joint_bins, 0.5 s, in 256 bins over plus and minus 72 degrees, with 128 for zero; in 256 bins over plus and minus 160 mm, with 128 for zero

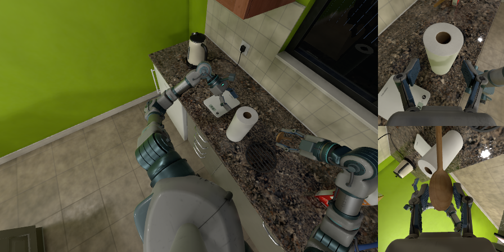R joints 60 19 -33 111 -101 97 119, 456 7 331, 12 68 -72, -69 -47 -55, 47. L joints 25 52 -1 109 -80 84 -38, 469 276 263, 30 -76 -57, -93 -37 0, 80. Torso joints 480. Base. Camera 27 54 855, 28 37 -89, 80 -60 0

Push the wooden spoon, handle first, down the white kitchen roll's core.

145 107 138 98 139 124 160 80 128 128 128 128 128 128 128 212 128 128 128 128
